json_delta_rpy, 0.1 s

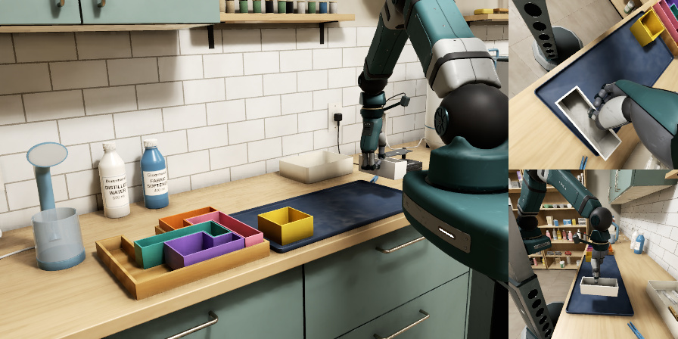R -21 -565 111, -50 -33 -80, 67 44 -60, 0, tips 19 58 116, 23 67 100, 5 69 107. Base. Camera 500 698 441, -11 -96 -25, -99 12 -4

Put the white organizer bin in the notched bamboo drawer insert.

{"arm": {"position": {"x": 22.5, "y": 9.2, "z": 4.7}, "rotation": {"roll": 0.0, "pitch": 0.0, "yaw": -5.2}}}
